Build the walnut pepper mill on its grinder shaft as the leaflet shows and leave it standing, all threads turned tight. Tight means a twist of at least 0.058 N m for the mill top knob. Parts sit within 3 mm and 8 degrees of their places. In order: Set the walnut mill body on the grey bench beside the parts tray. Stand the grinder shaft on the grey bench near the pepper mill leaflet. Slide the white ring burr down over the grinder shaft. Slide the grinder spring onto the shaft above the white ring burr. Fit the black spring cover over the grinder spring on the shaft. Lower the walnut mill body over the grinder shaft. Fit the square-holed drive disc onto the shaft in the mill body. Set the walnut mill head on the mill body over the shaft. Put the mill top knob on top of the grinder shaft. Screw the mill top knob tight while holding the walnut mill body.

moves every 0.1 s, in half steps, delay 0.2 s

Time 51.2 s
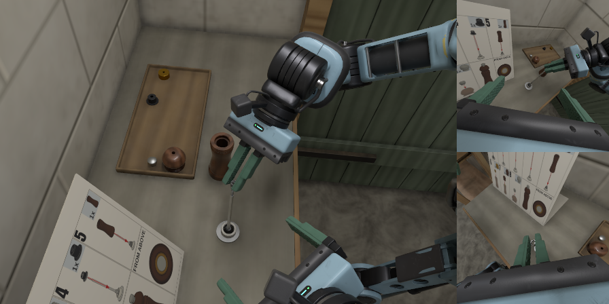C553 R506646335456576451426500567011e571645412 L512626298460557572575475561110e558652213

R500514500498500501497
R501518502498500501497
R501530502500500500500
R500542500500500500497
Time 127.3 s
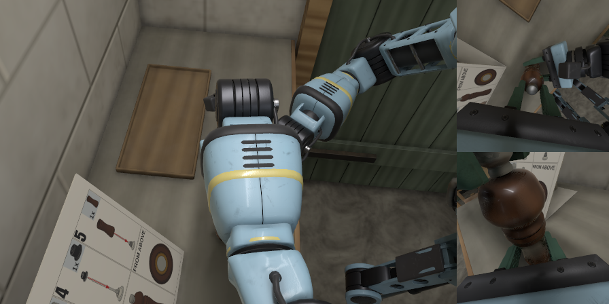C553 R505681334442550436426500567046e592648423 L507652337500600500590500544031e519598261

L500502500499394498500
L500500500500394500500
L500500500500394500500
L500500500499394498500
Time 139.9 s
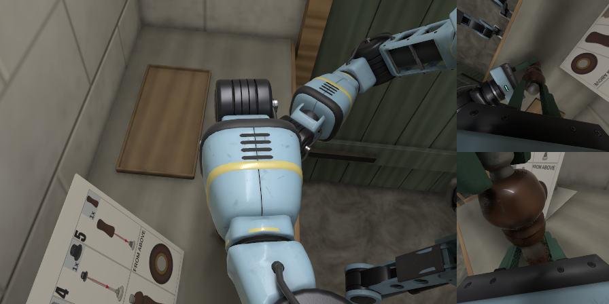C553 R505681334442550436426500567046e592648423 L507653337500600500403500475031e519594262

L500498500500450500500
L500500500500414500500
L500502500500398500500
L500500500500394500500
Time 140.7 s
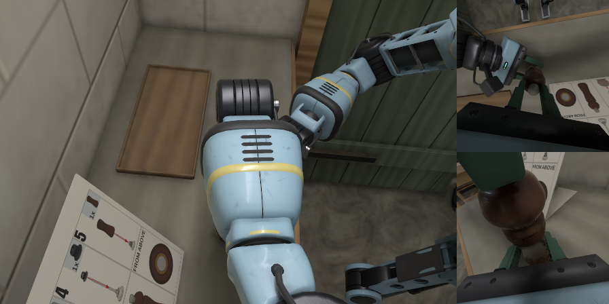C553 R505681334442550436426500567046e592648423 L507653337500600500473500404031e519595261

L500500500500396500500
L500500500500396500500
L500500500500394500500
L498500501500394500500
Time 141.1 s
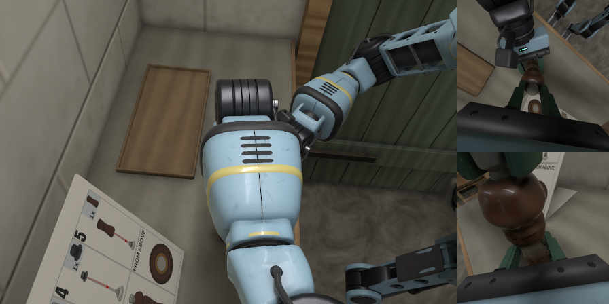C553 R505681334442550436426500567046e592648423 L507652337500600500550500413031e519596261

L500500500500394500500
L500500500500394500500
L500502500500394500500
L500502500499396498500
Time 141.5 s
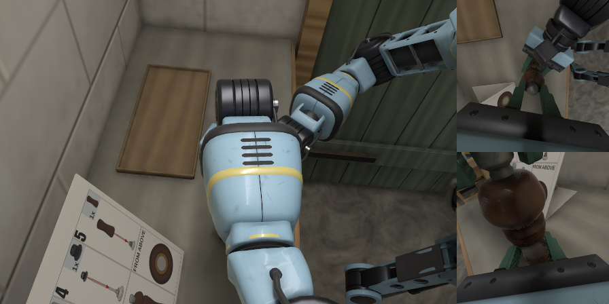C553 R505681334442550436426500567046e592648423 L507652337500600500597500476031e519597261

L500500500499396498500
L500498500500394500500
L500500500500394500500
L500502500500394500500
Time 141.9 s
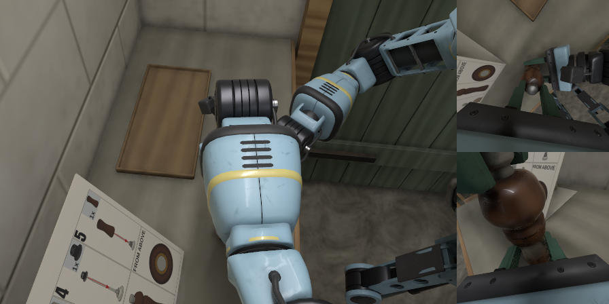C553 R505681334442550436426500567046e592648423 L507652337500600500585500552031e519599261

L500500500500394500500
L500500500499394498500
L498500501499394498500
L500500500500394500500
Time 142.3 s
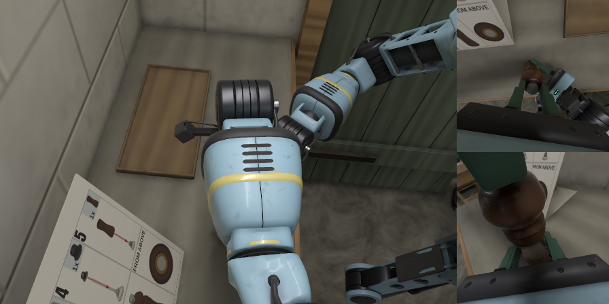C553 R505681334442550436426500567046e592648423 L507652337500600500522500598031e519601261

L500500500500396500500e504518502
L500500500499396498500
L500500500499394498500
L500500500500404500500
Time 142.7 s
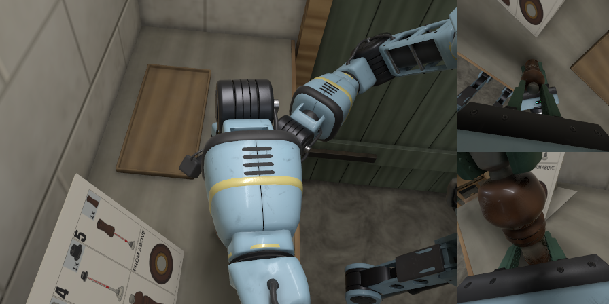C553 R505681334442550436426500567046e592648423 L507652337500600500446500584031e520604262

L500500500500444500500
L500500500500482500500
hold
L500502500500500500481
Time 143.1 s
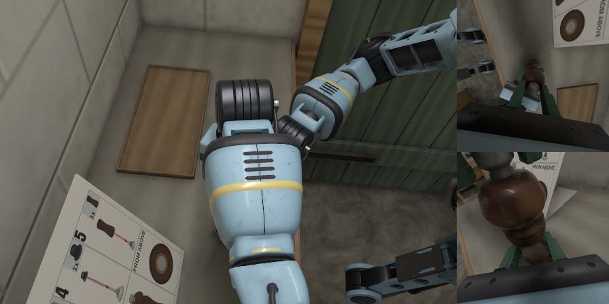C553 R505681334442550436426500567046e592648423 L507652337500600500410500543031e520606262

hold
L500500500
hold
L500500500500510500500
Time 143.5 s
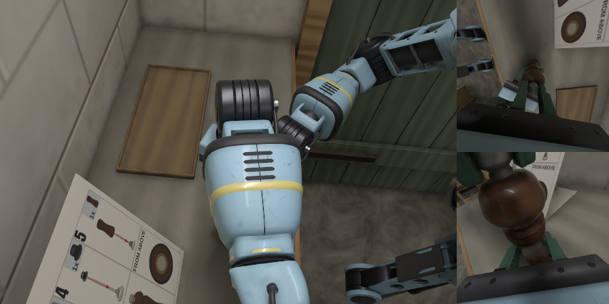C553 R505681334442550436426500567046e592648423 L507652337500600500409500542021e520606262

L500500500500550500500
L500500500500588500500
L500500500500602500500
L500500500501604502500
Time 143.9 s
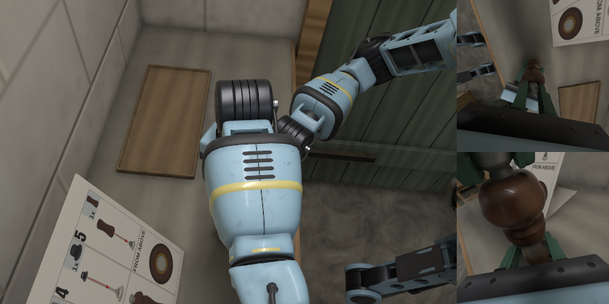C553 R505681334442550436426500567046e592648423 L507652337500600500423500564021e520604262

L500500500501606502500
L500500500501606502500
L498500501501606502500
L500500503501604502500
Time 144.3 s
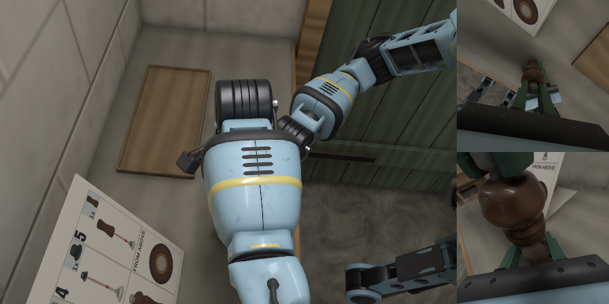C553 R505681334442550436426500567046e592648423 L507652337500600500492500600021e520602261

L501500502501604502500
L500502500502606499500
L500502500502606499500
L501502502502606499500
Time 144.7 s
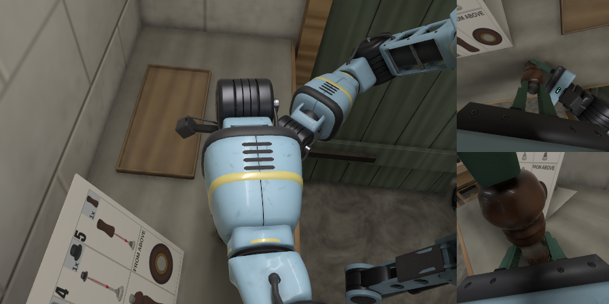C553 R505681334442550436426500567046e592648423 L507652337499600499565501576021e519599261

L501502502500606500500
L501502502500606500500
L500502500502606499500
L500502500502606499500
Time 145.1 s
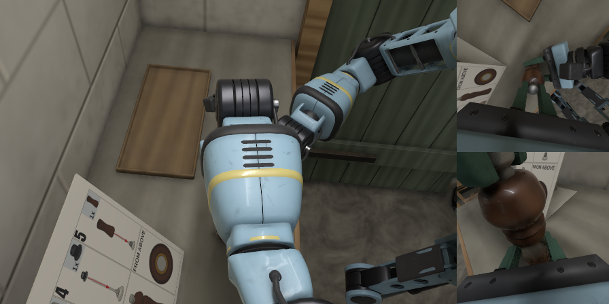C553 R505681334442550436426500567046e592648423 L507652337500600499600500506021e519597262

L500502500502606499500
L500502500501606502500
L501502502501606502500
L500502500500606500500
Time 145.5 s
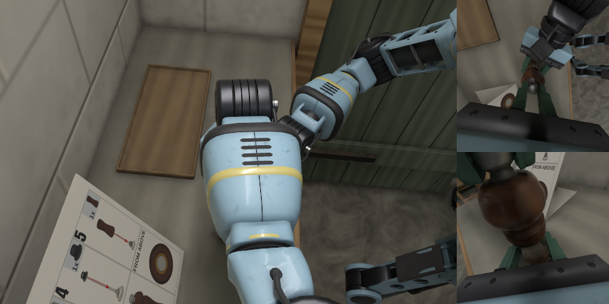C553 R505681334442550436426500567046e592648423 L507652337500600500574500433021e519596261

L500502500500606500500
L500502500502606499500
L501502502502606499500
L501502502501606502500
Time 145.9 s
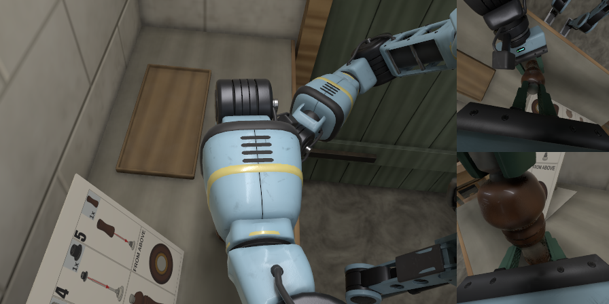C553 R505681334441550436426500568046e592648423 L507652337500600500504500400021e519595261

L501502502501606502500
L502502499500600500500
L500502500500576500500
L500502500500550500500
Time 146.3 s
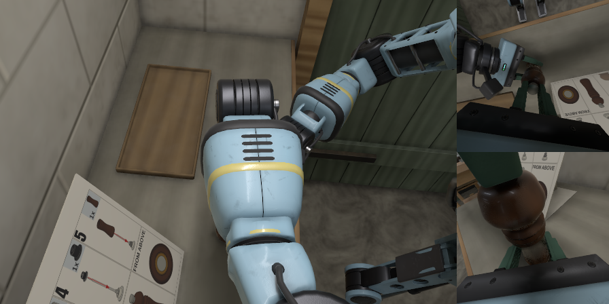C553 R505681334441550436427500568046e592648423 L507653337500600500432500427021e519594261

L500502500500538500500
L500500500500536500500
L500500500502536499500
L500500500502534499500
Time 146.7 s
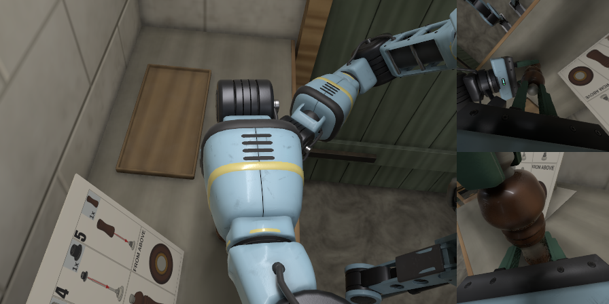C553 R505681334441550436427500568046e592648423 L507653337499600500410499457021e518594261

L500500500500520500500
hold
hold
R500502500500498500522 L500500503500500500519
